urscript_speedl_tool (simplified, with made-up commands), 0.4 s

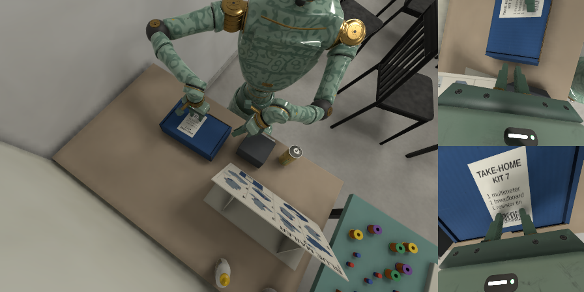R -51 808 448, -1 100 -1, -85 0 53, 36. L 121 747 343, -62 79 -6, 48 43 77, 14. Base. Camera 897, 6 93 35, 100 -7 0

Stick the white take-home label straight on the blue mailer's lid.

right: speedl(in_tool([0.010, 0.081, -0.151, 0.00, 0.00, 0.00]), a=5)
right: rq_move(120)
left: speedl(in_tool([-0.002, -0.001, 0.000, -0.01, 0.01, -0.01]), a=5)
left: rq_move(93)
set_base([0.000, 0.000, 0.000])
